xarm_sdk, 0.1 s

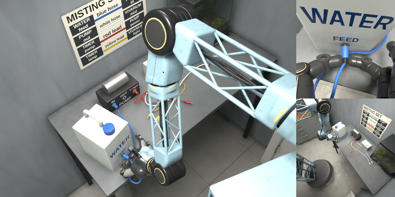R 555 349 41, 68 37 -64, 52 -85 7, 7, tips 0 -17 158, 30 94 177, 0 13 161, -30 106 172. Camera -18 392 1106, 61 -17 -78, -36 -93 -8
arm.set_servo_cartesian([554.8, 348.9, 41.5, 173.7, -50.3, 36.6])
arm.set_gripper_position(38)
arm.move_thumb(0.0, -17.1, 158.5)
arm.move_index(30.3, 94.0, 176.7)
arm.move_middle(0.0, 13.0, 160.5)
arm.move_ring(-30.3, 105.6, 171.9)

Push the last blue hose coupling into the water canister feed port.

arm.set_servo_cartesian([566.0, 355.0, 38.2, 173.7, -50.3, 36.6])
arm.set_gripper_position(0)
arm.move_thumb(0.0, -6.6, 153.0)
arm.move_index(30.3, 92.5, 177.1)
arm.move_middle(0.0, -3.0, 152.0)
arm.move_ring(-30.3, 107.4, 170.8)
